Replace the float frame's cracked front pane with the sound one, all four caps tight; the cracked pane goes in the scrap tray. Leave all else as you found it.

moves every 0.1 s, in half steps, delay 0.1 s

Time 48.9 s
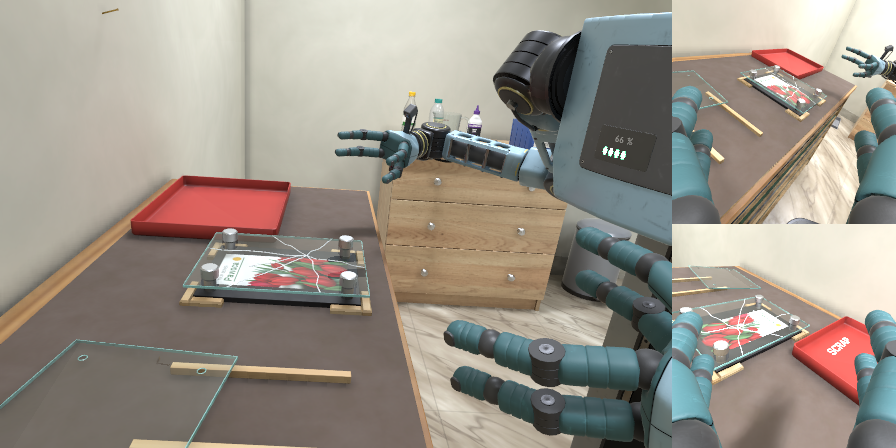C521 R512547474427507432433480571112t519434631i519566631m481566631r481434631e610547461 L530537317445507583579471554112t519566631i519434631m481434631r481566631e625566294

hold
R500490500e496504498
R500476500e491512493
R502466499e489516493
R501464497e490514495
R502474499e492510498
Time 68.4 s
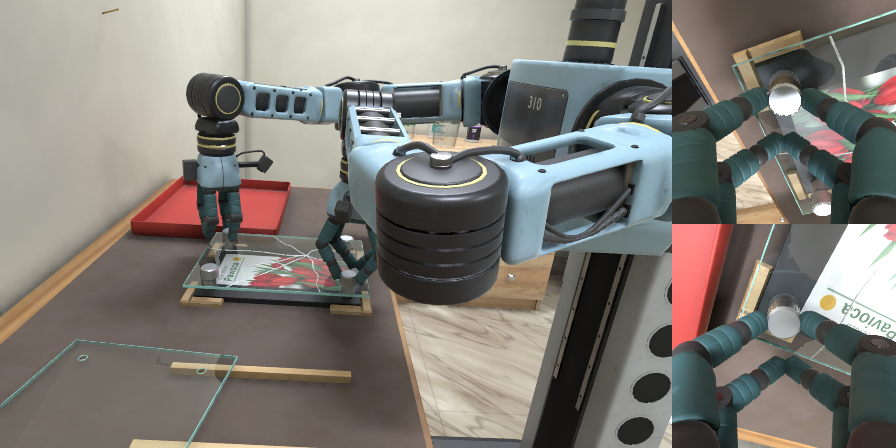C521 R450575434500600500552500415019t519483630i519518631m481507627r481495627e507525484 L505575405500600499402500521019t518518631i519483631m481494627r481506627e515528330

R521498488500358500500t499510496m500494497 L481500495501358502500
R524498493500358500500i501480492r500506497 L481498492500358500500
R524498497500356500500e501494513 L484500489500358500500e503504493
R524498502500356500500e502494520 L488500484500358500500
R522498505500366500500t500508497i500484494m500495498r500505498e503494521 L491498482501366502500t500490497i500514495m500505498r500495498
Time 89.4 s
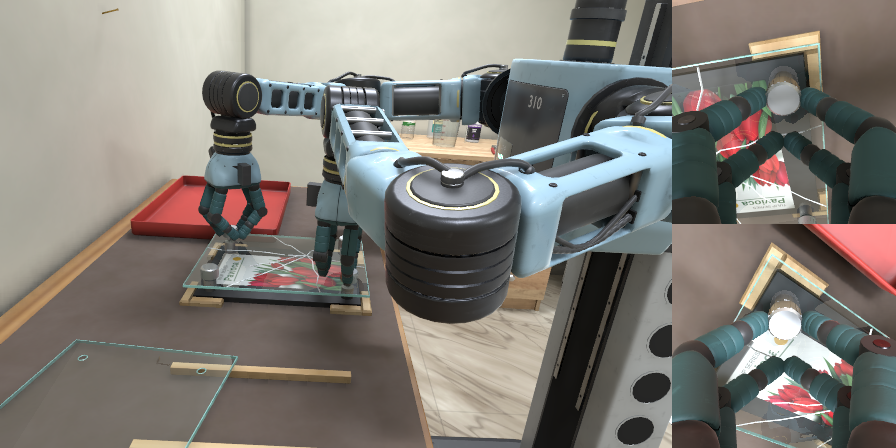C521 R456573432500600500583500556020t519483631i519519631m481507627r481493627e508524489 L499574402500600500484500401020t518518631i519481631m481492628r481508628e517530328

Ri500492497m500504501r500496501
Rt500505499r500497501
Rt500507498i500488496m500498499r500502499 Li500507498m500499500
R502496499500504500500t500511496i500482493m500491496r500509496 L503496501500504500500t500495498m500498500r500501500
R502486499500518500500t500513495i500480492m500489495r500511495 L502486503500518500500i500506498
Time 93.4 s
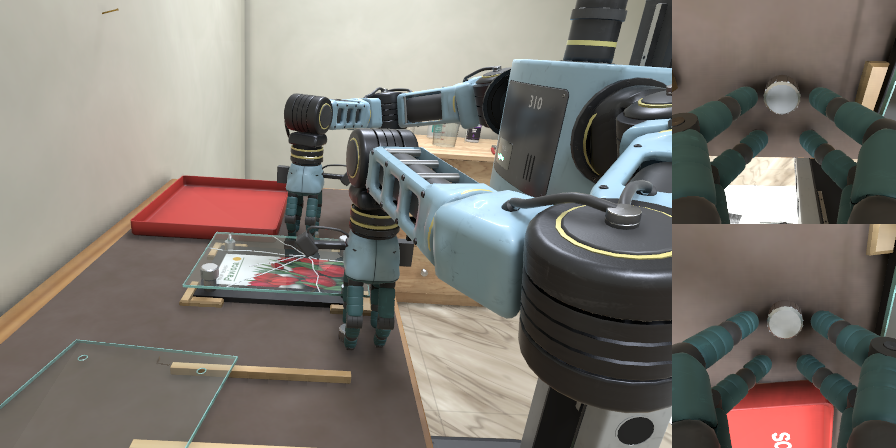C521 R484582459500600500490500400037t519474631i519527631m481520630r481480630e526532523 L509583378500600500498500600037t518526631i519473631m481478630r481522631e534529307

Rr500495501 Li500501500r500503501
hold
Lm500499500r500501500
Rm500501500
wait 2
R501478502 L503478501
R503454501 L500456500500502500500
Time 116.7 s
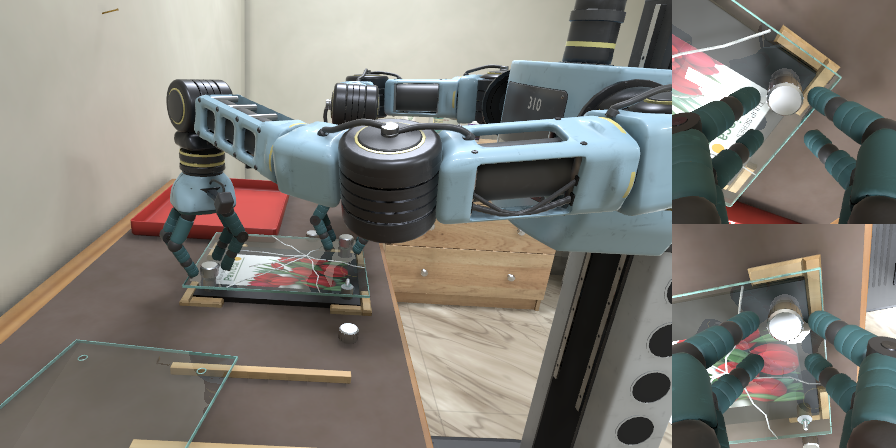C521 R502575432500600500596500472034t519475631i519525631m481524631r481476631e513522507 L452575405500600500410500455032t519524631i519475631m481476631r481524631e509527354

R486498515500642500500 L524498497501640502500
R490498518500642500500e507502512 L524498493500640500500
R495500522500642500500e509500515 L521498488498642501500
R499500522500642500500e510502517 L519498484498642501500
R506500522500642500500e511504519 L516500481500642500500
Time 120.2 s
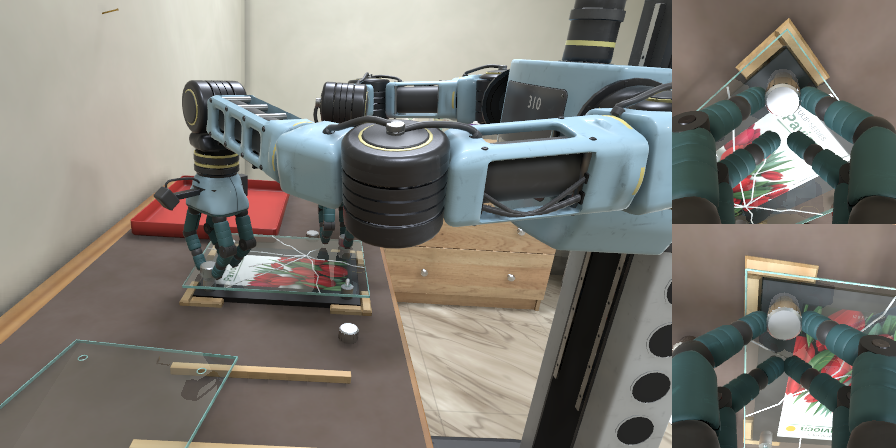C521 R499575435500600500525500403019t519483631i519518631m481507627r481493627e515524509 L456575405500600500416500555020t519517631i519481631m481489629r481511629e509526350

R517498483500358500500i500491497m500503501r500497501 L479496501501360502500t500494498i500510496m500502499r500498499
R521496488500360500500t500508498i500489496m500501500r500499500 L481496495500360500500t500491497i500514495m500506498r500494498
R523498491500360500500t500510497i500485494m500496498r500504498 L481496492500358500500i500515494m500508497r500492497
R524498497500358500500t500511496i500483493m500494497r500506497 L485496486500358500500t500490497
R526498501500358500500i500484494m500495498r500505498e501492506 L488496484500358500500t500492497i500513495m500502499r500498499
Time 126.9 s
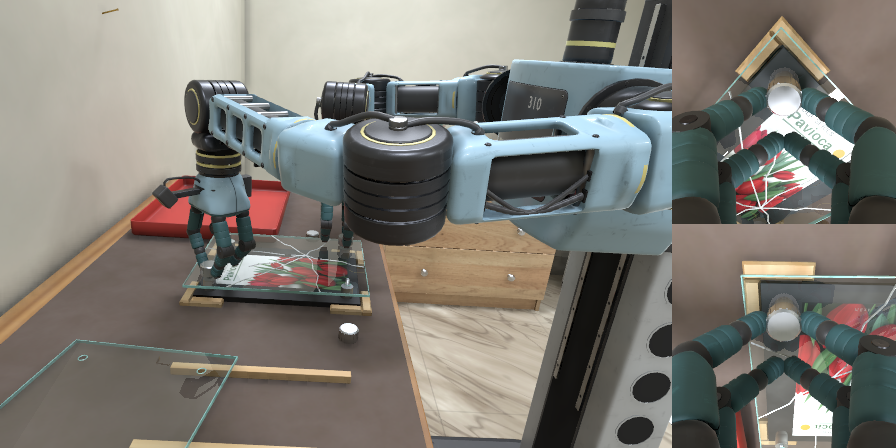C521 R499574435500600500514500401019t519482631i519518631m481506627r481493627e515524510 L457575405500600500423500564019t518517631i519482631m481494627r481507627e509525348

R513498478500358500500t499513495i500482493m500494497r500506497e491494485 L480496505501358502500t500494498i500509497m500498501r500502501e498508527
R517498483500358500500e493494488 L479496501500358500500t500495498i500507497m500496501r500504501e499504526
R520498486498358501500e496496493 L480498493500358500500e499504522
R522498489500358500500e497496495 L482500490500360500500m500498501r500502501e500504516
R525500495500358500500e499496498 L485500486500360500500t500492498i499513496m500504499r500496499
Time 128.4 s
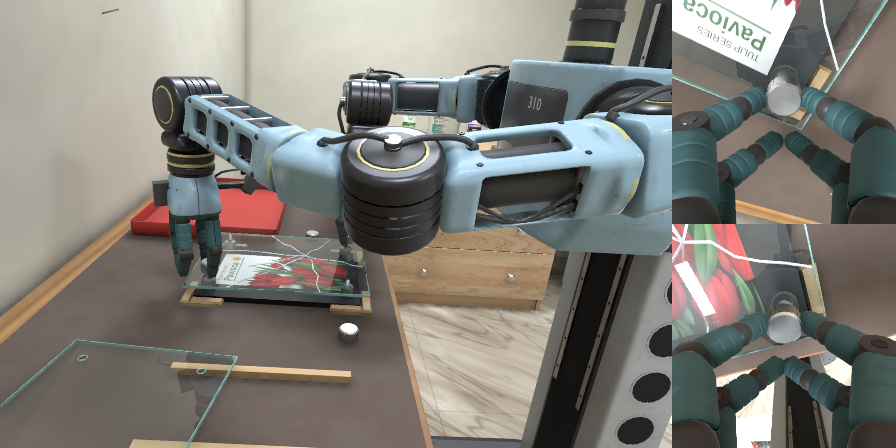C521 R508573435500600500529500596018t518483630i519517631m481506627r481494627e515521511 L449574399500600500544500410019t519518631i519482631m481491628r481509628e509529352

Rt500505499i499492498m500504502r500496502 Li499504499
Ri499492497 Lt500495499i499506498m500499500r500501500
R502498499500504500500i499493497m500504501r500497501e499492498 L502496499500502500500i499508497m500502499r500498499
R501486497500516500500t500505499i499493498r500497501 L503484501500516500500i499508497
R499476498500532500500i499493498 L503474501500534500500i499507498m500501500
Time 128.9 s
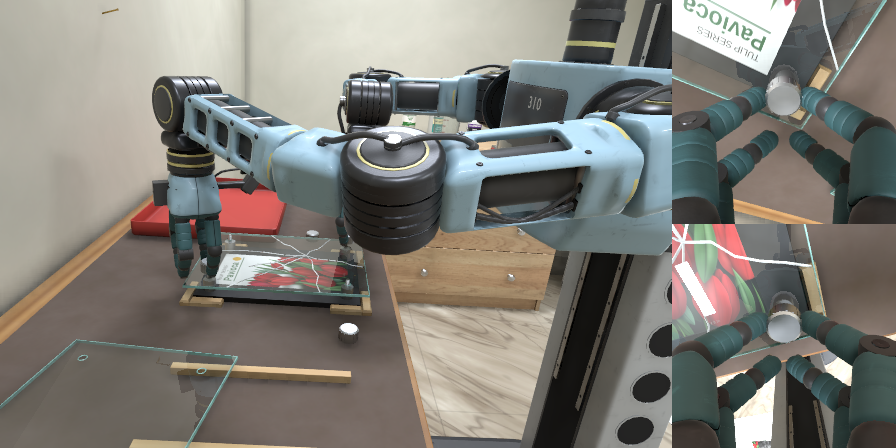C521 R508573434500600500530500595019t518483631i519518631m481510629r481490628e515521510 L449573399500600500543500409019t519518631i519482631m481488629r481512629e509528352

R499474505500542500500i499492497m500500499r500499500 L507474496501552502500i499506498m500499500r500501500
R498484515500546500500t500505498i499491497m500499500r500501500 L513482487501566502500t500496499i499505499m500498501r500502501
R498494527501548502500t500506498i499489497m500498500r500503499 L522492478500576500500t500497499i499504499m500497501r500503501
R496500533500548500500t500508497i499488496m500496499r500505498 L525498468500584500500i499504499
R497502537500550500500t500509497i499485495m500494498r500506498 L527502467500588500500t500498499i499504499r500502501
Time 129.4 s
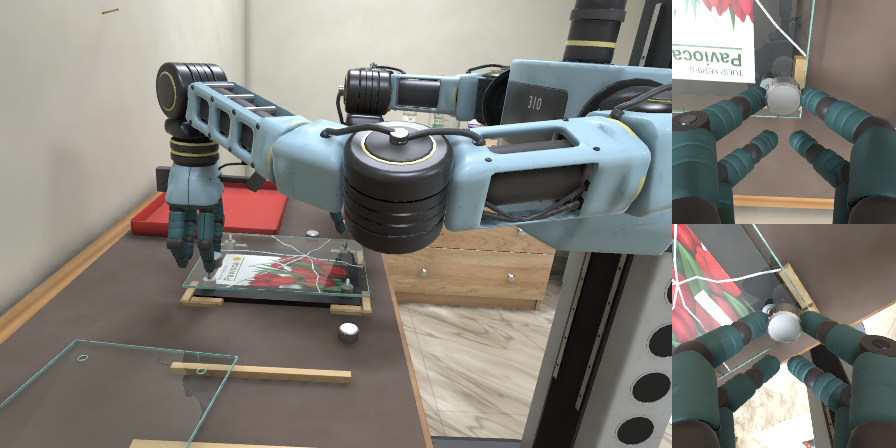C521 R507570437500600500559500580019t518483631i519518631m481510628r481490629e516519513 L452570397499600500498500400020t519518631i519481631m481487630r481513630e510527349

R496502540500550500500t500510496i499484494m500494497r500506497 L529502466500590500500i499504499
R496502540502550499500t500508497i499487495m500498499r500501499 L529502466498590501500t500496499i499506498m500501500r500499500
R496502540502550499500i499488496 L529502466497590499500t500494498i499510497m500505498r500495498
R495502538502550499500t500505498i499491497m500503501r500497501 L526502466499590498500t500492497i499513495m500508497r500492497
R495502538501550502500t500506498i499490497m500502501r500498501 L526504466499590498500i499512496m500506498
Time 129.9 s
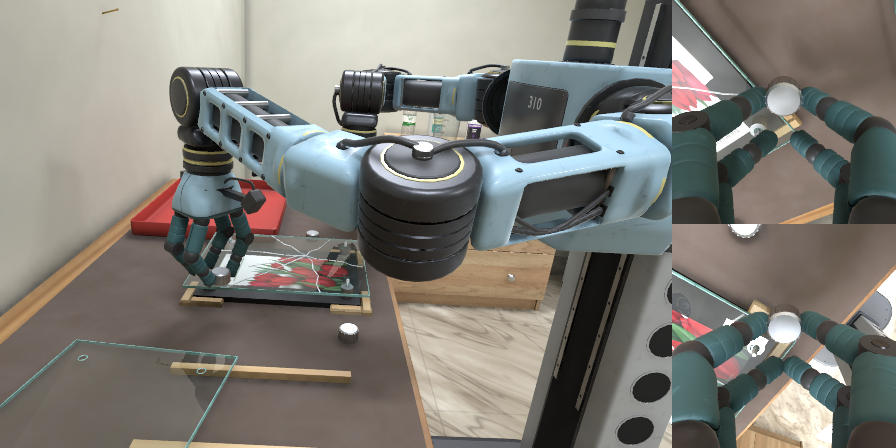C521 R506570446500600499586500552018t518483630i519518631m481507627r481492627e522520520 L457570389499600500434500425019t519517631i519482631m481489629r481512629e512528338

R496506535501550502500t500508497i499487495m500499499r500501499 L527506467500588500500t500494498i499510496m500502499r500498499
R496512533500550500500t500511496i499483493m500494497r500506497e523500523 L525512471500584500500t500495499i499509498m500498501r500501501
R496530524500546500500t500512495i499481492m500492496r500508496e516504516 L521530480500570500500t500496499i499507498m500497501r500504501
R497544514502540499500t500512496i499481492r500507497 L514544489500554500500t500497499i499506498m500496501
R497548507500528500500i498481493 L509548495500534500500t500497499i499505498m500496501r500504501
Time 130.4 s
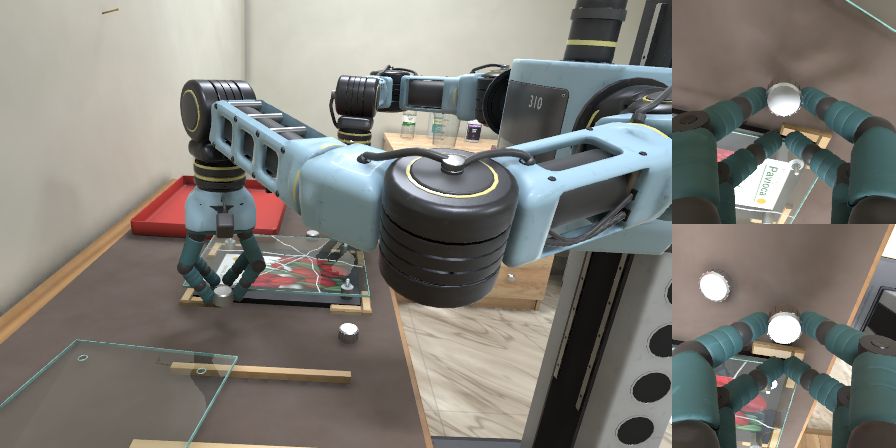C521 R505574453500600499599500516018t518483630i519517631m481506626r481493626e527520526 L463574383500600501403500477019t519517631i519482631m481491629r481510629e516528329

R498540501500518500500i498481492 L505540497500520500500m500496501r500503501
R500532500i498481492 L503532498t500495499i499508497m500501500r500499500
R502526499i498481493 L503526501t500492498i499513496m500507498r500493498
R502516499i498481493 Lt500488496i499518493m500512495r500488495
Rt500509497i499486494m500496498r500504498 L503506501500500500500t500492497i500513495m500507497r500493497
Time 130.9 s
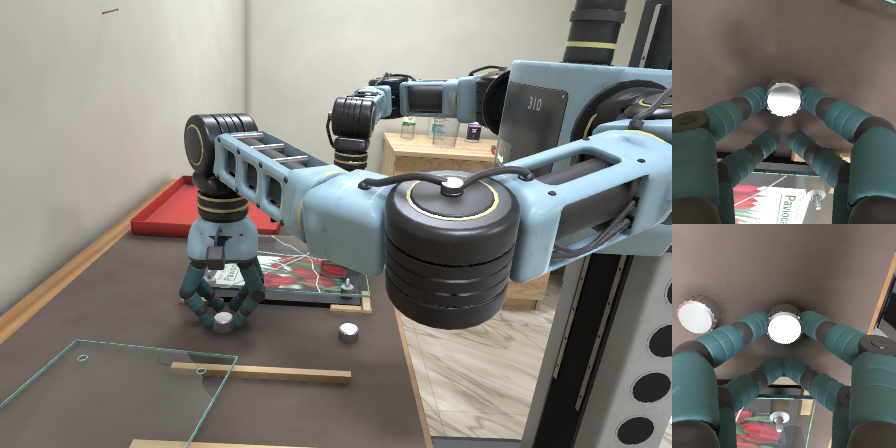C521 R504582454500600500600500505018t518483630i519517631m481506626r481494626e528523527 L463583383500600500401500490018t519517631i519482631m481491629r481509629e517532328

Rt500503499i500495498m500499499r500501499 L502500499t500498499i500504498m500498500r500502500
Rt500499500i500501500m500501500r500499500 Lt500502500i500498500m500494502r500506502
Rt500497500i500503500m500503500r500497500 Lt500504500i500496500m500492502r500508502
Rt500495500i500504500m500505501r500495501 Lt500505500i500495500m500491502r500509502
Rt500491500i500508500m500513503r500487503 Lt500509500i500491500m500487502r500513502
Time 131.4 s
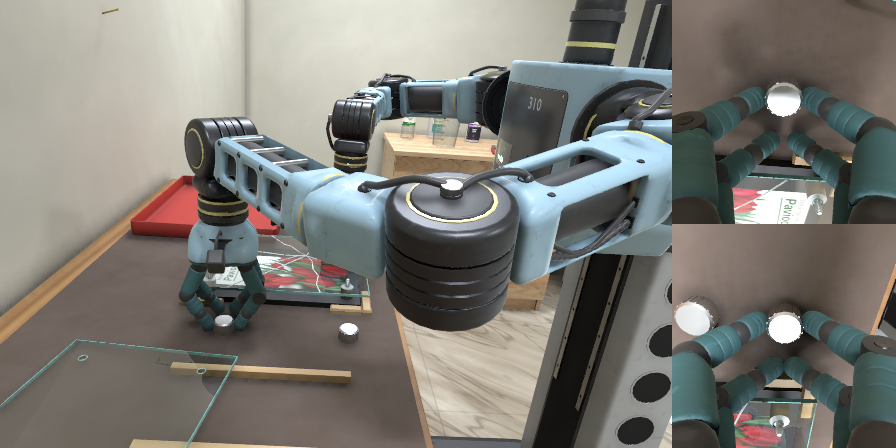C521 R504583454500600500600500505023t518481631i519520631m481508627r481492626e528524526 L463583383500600500401500490024t519520631i519480631m481488629r481512629e517532329

Ri500506500m500515504r500486504 Lt500506500i500494500m500489501r500512501
Rt500496500i500504500m500513503r500487503 Lt500503500i500497500m500491501r500509501
Ri500501500m500509502r500492502
Rr500495501 Lm500497501r500503501
hold
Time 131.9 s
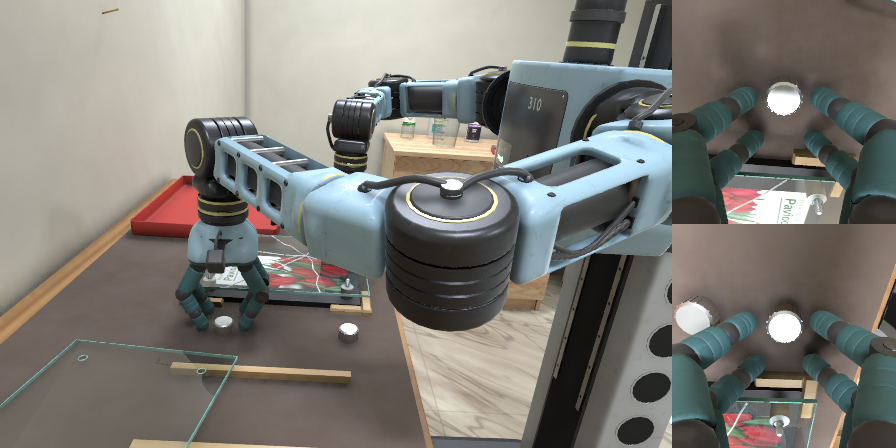C521 R504583454500600500600500506036t518474631i519526631m481524631r481476630e528524526 L463583383500600500401500490036t519526631i519474631m481476631r481524631e517532329

hold
R503478501m500501500 L503478501
R503454501500502500500t500494500i500506500m500508500r500492500 L503454501500502500500t500506500i500494500m500494500r500506500
R502434499498508501500t500482500i500518500m500519500r500481500 L504434500501510502500t500518500i500483500m500482500r500518500
R499428498496522500500t500474500i500526500m500527500r500473500 L509428499503522501500t500526500i500474500m500473500r500527500
R495446496490550499500t500479500 L518446503510550501500
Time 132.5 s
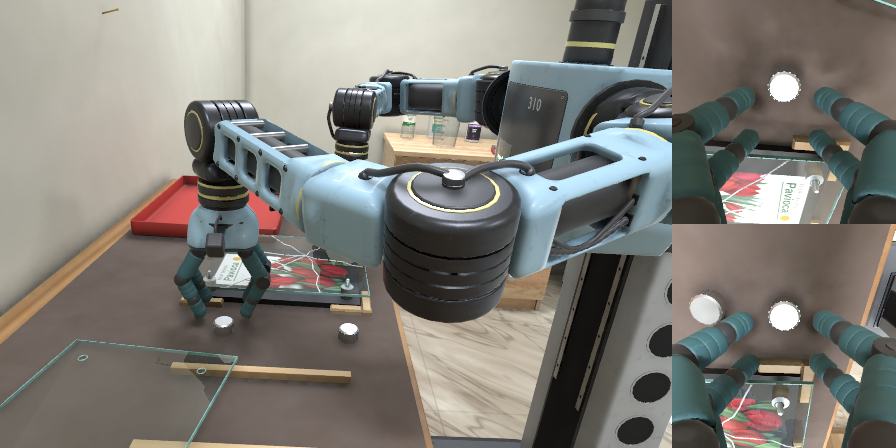C521 R504577454500600499600500504047t518468631i519531631m481531631r481469631e528522527 L463577383499600501400500492047t519532631i519469631m481469631r481531632e517530328

R491468493485578495500 L526468505515578502500r500514499
R488486491481598492500e514500512 L534486505519600508500m500494499
R488492491479606489500e517500513 L535492507521608511500
R488494491479608485500e519500516 L536492506521612515500e524512467
R488494491477610481500e519502516 L537494508520612518500e525514468
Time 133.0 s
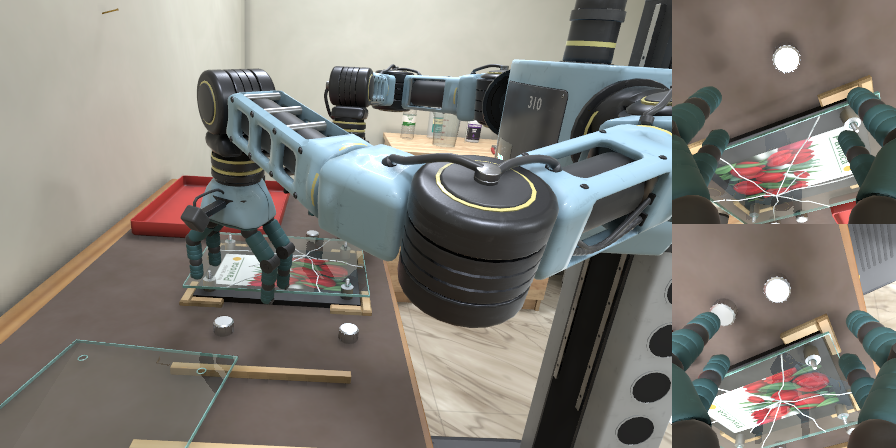C521 R502569452500599488586494449089t518447631i519552631m481553631r481447631e530520529 L468569385499599512412493548089t519553631i519448631m481447631r481553631e520528322

R486494492478610478500 L537494508521610523500
R486492492478608476500 L537494508522610524500
R489494493480606470500 L537494508522610529500
R489494493478606467500 L537496508521608532500
R488494491478606464500 L536494506522606536500
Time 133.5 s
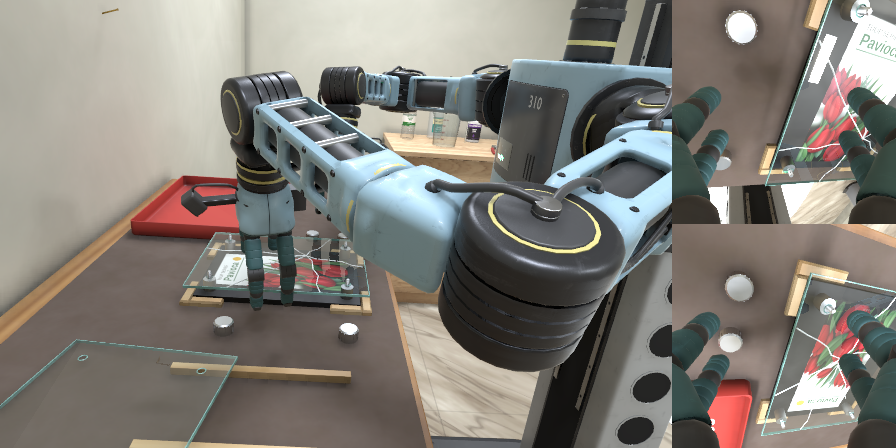C521 R499568450500596472517472405089t518447631i519553631m481553631r481447631e535521533 L477568387499596529481472594089t519553631i519447631m481447631r481553631e526531315

R488494491478604460500e516500511 L536494506522606540500
R488494491479602457500 L536494506522604545500
R488494491478600452500 L535494507522604548500
R488494491479600450500 L536494509522600552500
R487494494478596448500 L536496509520598553500
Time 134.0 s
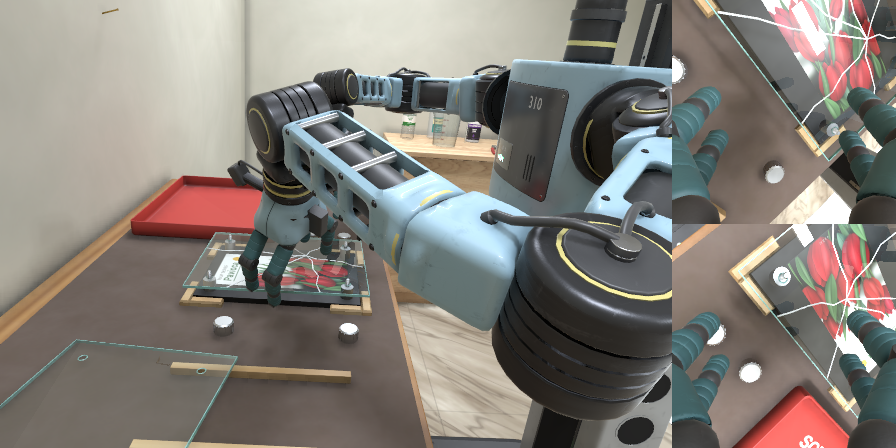C521 R496566448501590456436466431089t518447631i519553631m481553631r481447631e538521535 L484567389499590545564466569089t519553631i519447631m481447631r481553631e534533308

R489496493481588449500 L535496507520590553500
R491496493481576453500 L529496506517578548500
R492496495486558462500 L524496504514560538500
R495498496491542473500 L516496504510542529500
R499498498495522484500 L510498501505524516500
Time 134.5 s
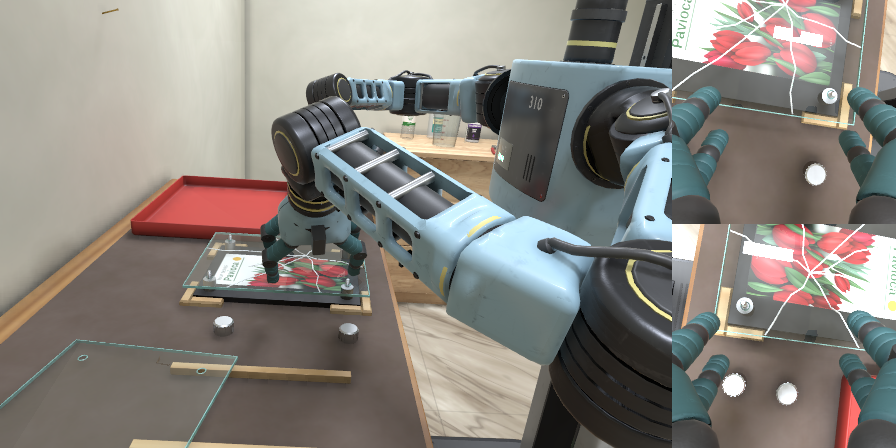C521 R493565446500582443401493490089t518447631i519553631m481553631r481447631e541523537 L491565391500582557599493510089t519553631i519447631m481447631r481553631e541535303

R500498500497510495500
L503500501501502502500
hold
hold
R503516493e492498495 L503516505
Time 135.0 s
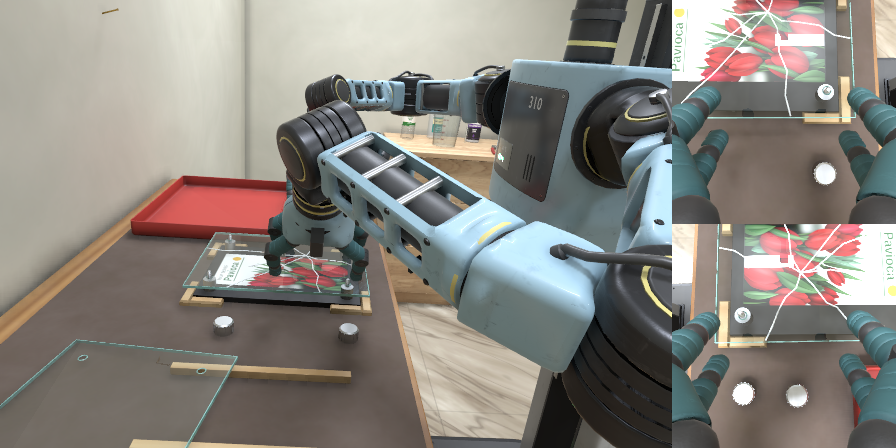C521 R492565446500581441400500500089t518447631i519553631m481553631r481447631e541523537 L492565391500581559600501500089t519553631i519447631m481447631r481553631e542535303

R503534489502498499500 L503532510
R502544487 L504542511499498498500
R501542490 L502540508
R501534495 L502532508
R503526493 L501524506
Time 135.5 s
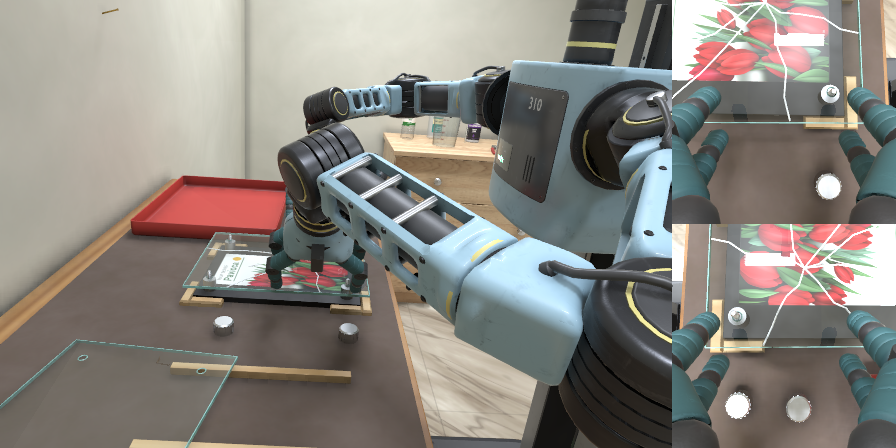C521 R492572444501581441400501499089t518447631i519553631m481553631r481447631e540524536 L492572393500581559600500501089t519553631i519447631m481447631r481553631e542538304

R503514489 L502514511
R502506487 L501506513
R501502486 L502502515
R501500483 L503500517
R503500482 L503500517
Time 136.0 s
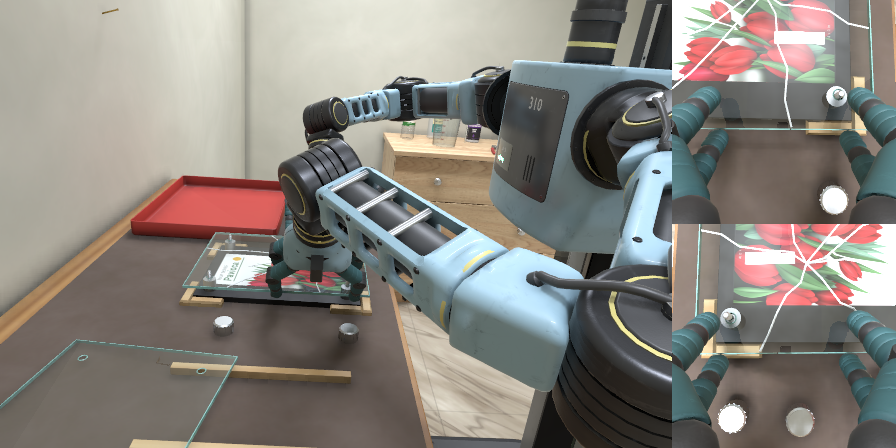C521 R492575442501582442400500499089t518447631i519553631m481553631r481447631e538525535 L492575394500581558600500501089t519553631i519447631m481447631r481554631e542539305

Rr500501501
L503500517m500500501r500499501
Rm500501501
hold
R503498482 L503498517
R503488482m500501501 L503488517e493496504
R503476482r500501501 L503476517
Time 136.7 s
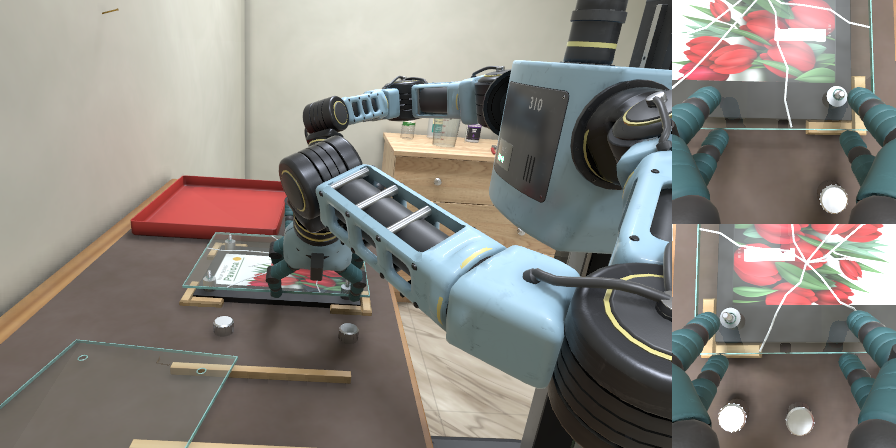C521 R492575442501582443400500499089t518447631i519553631m481553631r481447631e538525534 L492575394500582557600500501089t519553631i519447631m481447631r481554631e541539305

R503462482m500502500 L503462517r500498501
R501456486 L501456521
R481460495r500502501 L481460530
R456470508 L459470544
R430484523494498501500 L432484557
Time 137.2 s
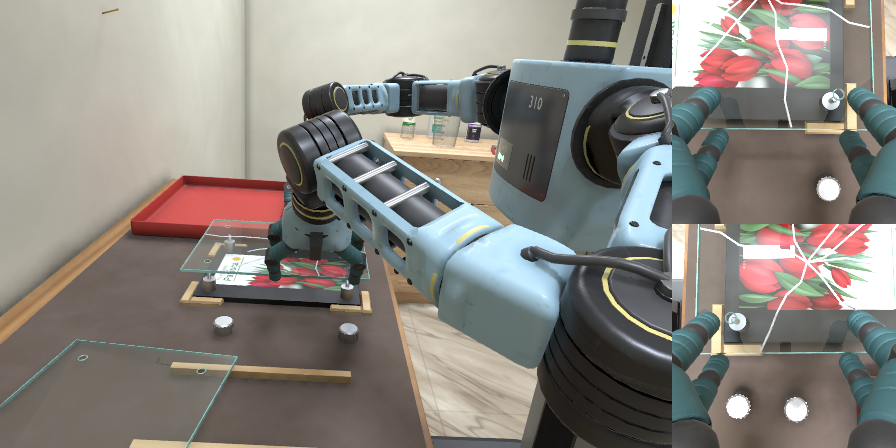C521 R491568443501582443400501499089t518447631i519553631m481553631r481447631e538523534 L491568395500582557600500501089t519553631i519447631m481447631r481553631e539536306

R413494534r500501501 L415494568r500498501
R404498539 L406500573
R400500539r500500501 L404502577r500499501
R405500536 L409500573507498503500m500502501
R412500532r500499500e457498463 L416500569
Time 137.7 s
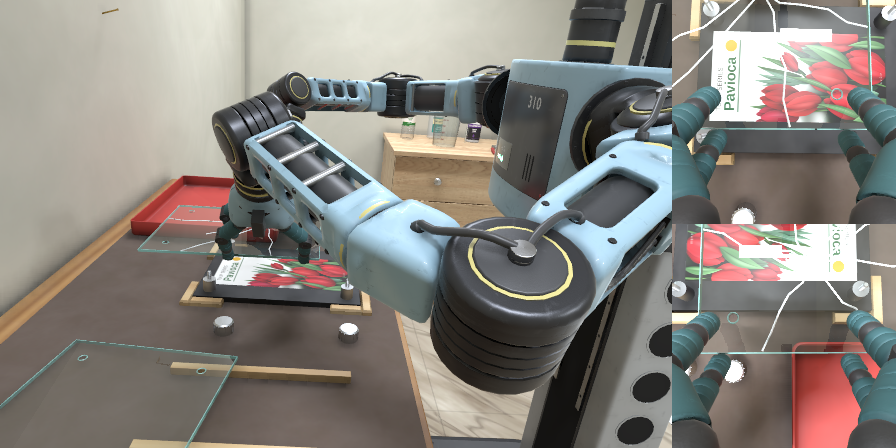C521 R472567453502582443400501499089t518447631i519553631m481554631r481448632e532524531 L472567405501582557600499501089t519553631i519447631m481446631r481552631e524538321

R426500524m500499500e462502464 L429500561r500500501
R439500515e466500467 L441500554
R456500508 L457498545
R469498500 L471498536m500502500r500499500
R483498491 L487496529r500499500
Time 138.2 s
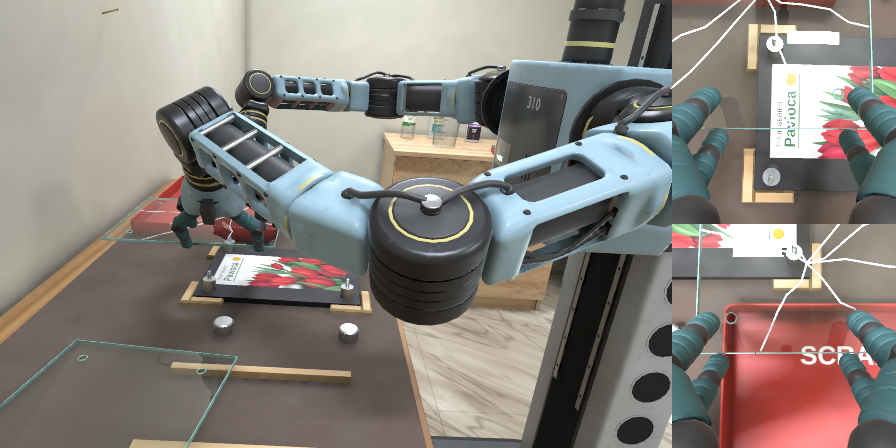C521 R455567463502582443400501498089t518447631i519553631m481553631r481447631e525524524 L455568415500582557600499501089t519553631i519447631m481447631r481553632e515536336

R493496485497498502500
R500496481m500501501
hold
hold
hold
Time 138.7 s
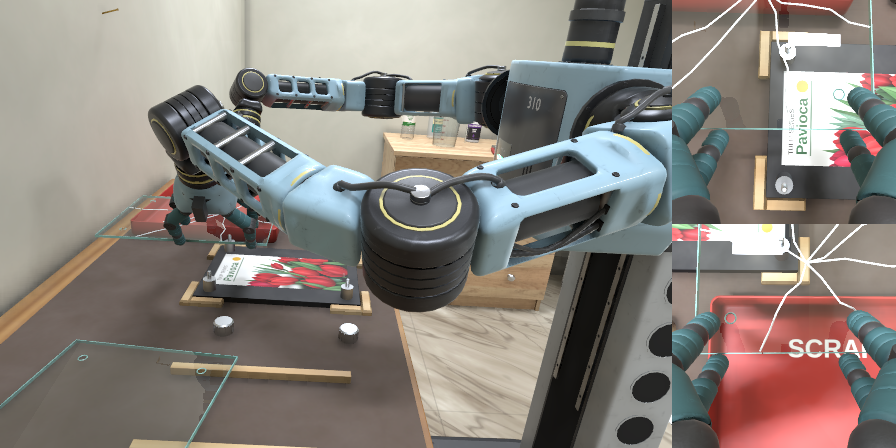C521 R452567464501582443400500498089t518447631i519553631m481553631r481447631e524523522 L453567416499582557600500502089t519553631i519447631m481447631r481554631e514535339

Lr500498500
B500493500
Lm500501501 B499480499
Rr500501500 Lr500497501 B499466499
B498455498
Rm500501500 B498446497
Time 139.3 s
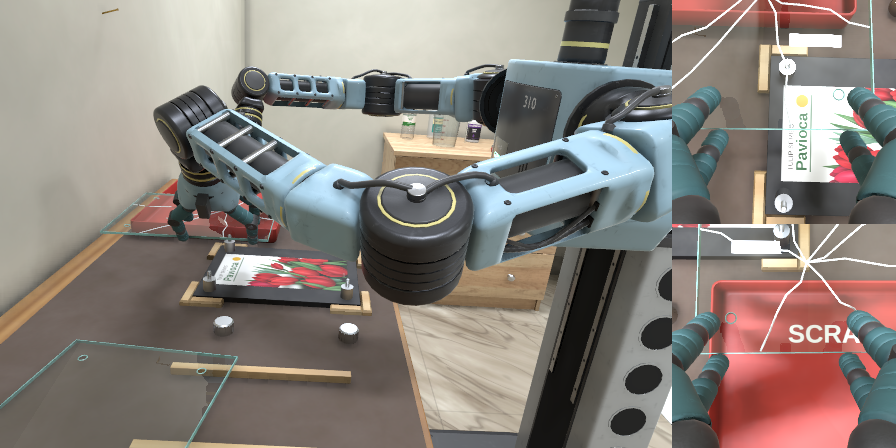C521 R453567471501583444400500498089t518447631i519553631m481553632r481447631e524523530 L453567423499582558600500502089t519553631i519447631m481447631r481554631e514535346

L505496520 B498442497
B498442498
B498446498
Rm500501499 B499453498
B499464498
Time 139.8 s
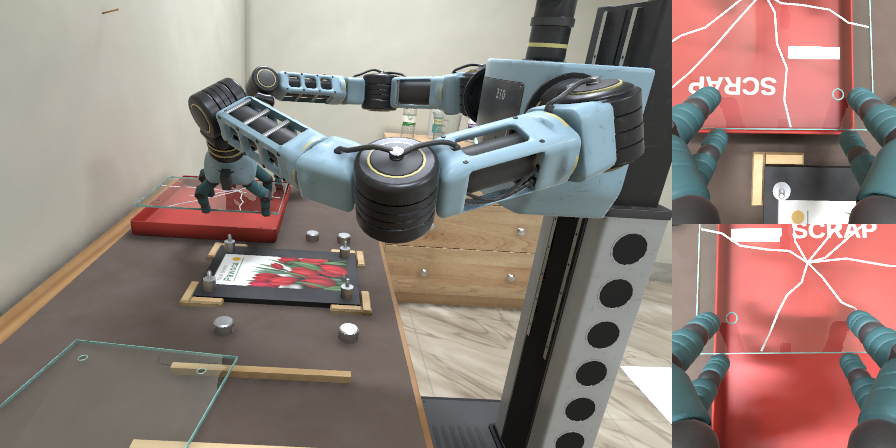C521 R454567504501582443400500499089t518447631i519553631m481554631r481447631e526523561 L454567456500582557600500501089t519553631i519447631m481446631r481553631e514535377

L504498511 B499477499
Rr500500501 Lm500502501 B500491500
hold
Rm500500501
L506498517504500500500m500503500
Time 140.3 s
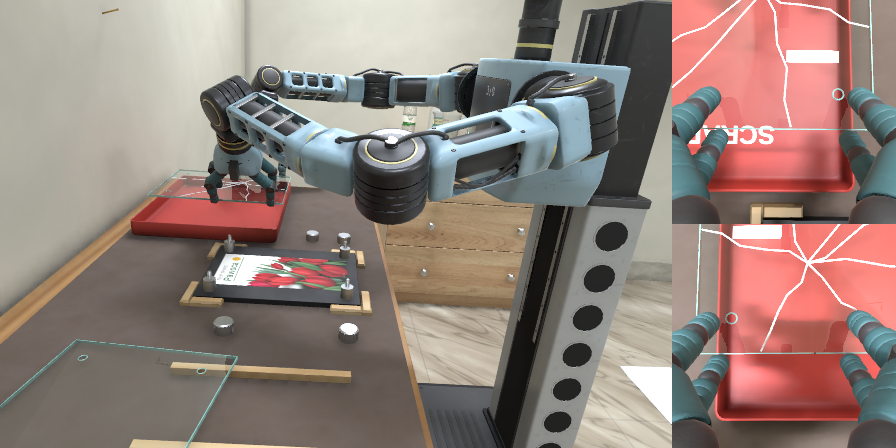C521 R454567514501582443400501500089t518447631i519553631m481553630r481447631e526523572 L454567466500582557600500500089t519553631i519447631m481447631r481553631e514535388

hold
hold
hold
R504498479
Lm500502501
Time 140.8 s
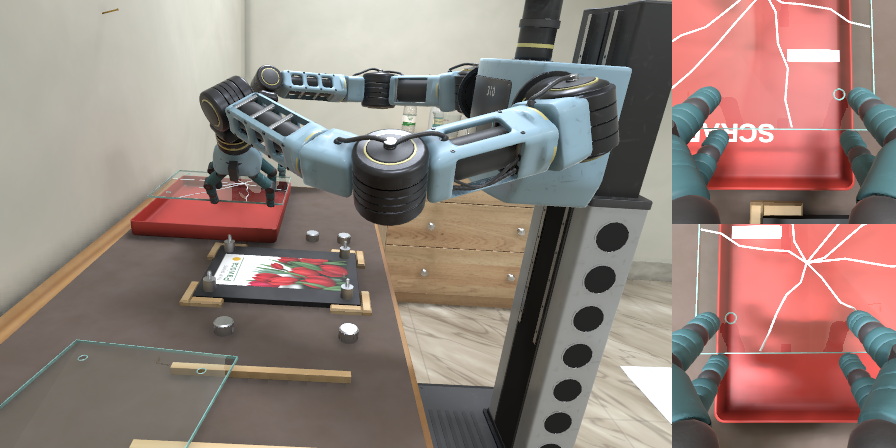C521 R454567514501582443400501499089t518447631i519553631m481553631r481447631e526523572 L454568466500582557600500501089t519553631i519447631m481447631r481554631e514535388

Lr500496502
hold
hold
R501502483495500496500m500501500 L502500520506500494500r500496501
R499506487494500490500 L500504523505500490500
R496512489495500487500 L498512524506500487500
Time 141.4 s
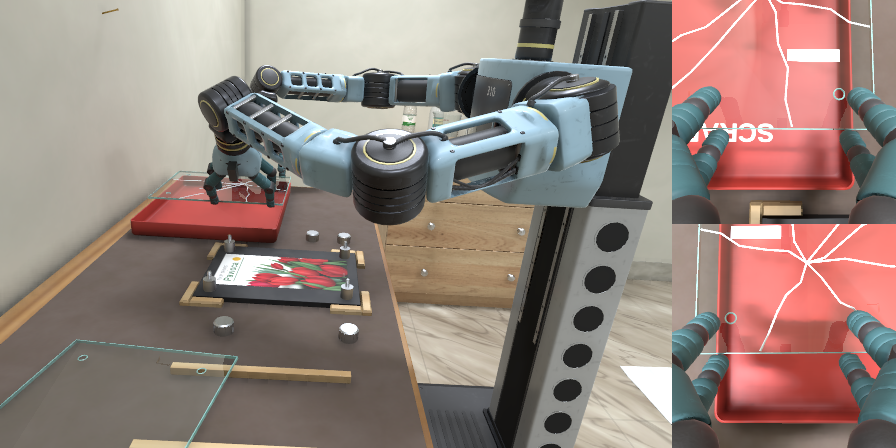C521 R454568515502582443400502500089t518447631i519553631m481553631r481447631e526523571 L454568467502582557600498500089t519553631i519447631m481447631r481554632e514535389

R496518486495500487500 L497518523505500485500r500496501
R497522483496500489500 L498520520504500488500
R499522482496500493500 L500520519505500492500m500502501
R495516480495500496500 L496516516r500496500
R490510480 L494510517
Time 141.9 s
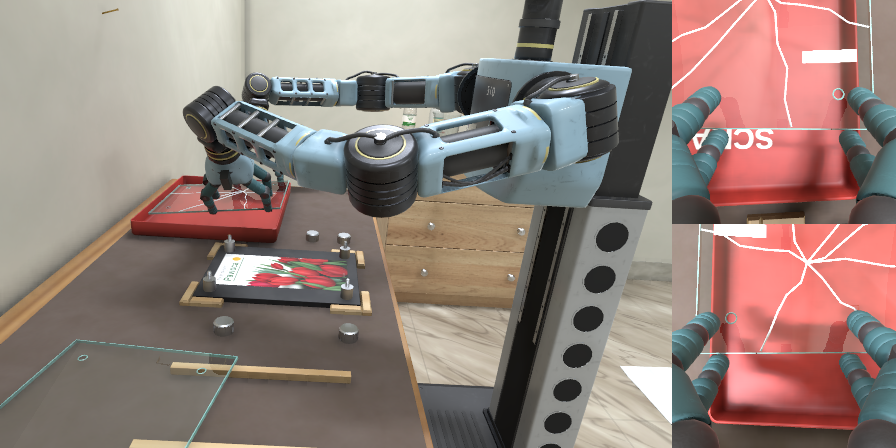C521 R453572516510582443401512500089t518447631i519553631m481553631r481447631e522525566 L452572468510582557599488500089t519553631i519447631m481447631r481553632e512535395

R492508479495500503500m500501501 L494506517r500496500
R495510480495500508500 L499506517506500506500
R502512480497500511500 L503512517505500509500
R507516480496500512500 L508514516504500511500
R507516480496498512500m500501500 L509516518505500513500r500497501
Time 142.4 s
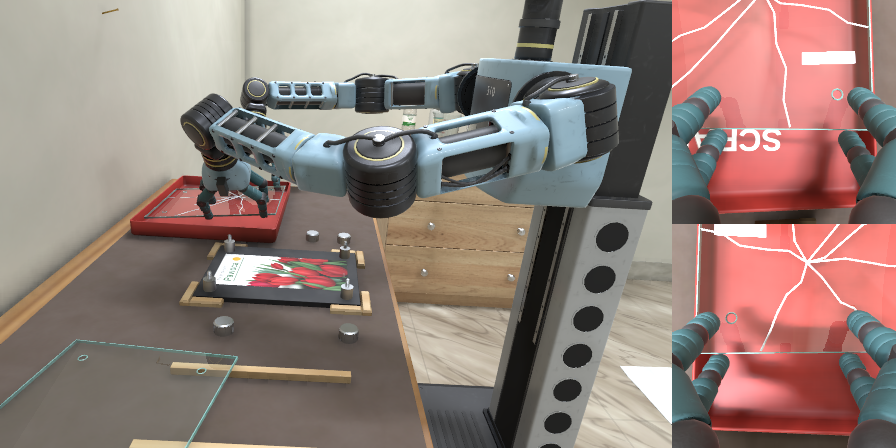C521 R451575516507582443400509500089t518447631i519553631m481553632r481447631e522526565 L451575468507582557600491500089t519553631i519447631m481446631r481553631e512535396

R507516480494498513500 L510516517505500513500
R507514480496498512500r500499500 L510514517506500510500m500504500
R507512480495500510500 L508510516505500509500
R507506480495500508500 L508506516506500506500r500497502
R505502481 Lm500504501
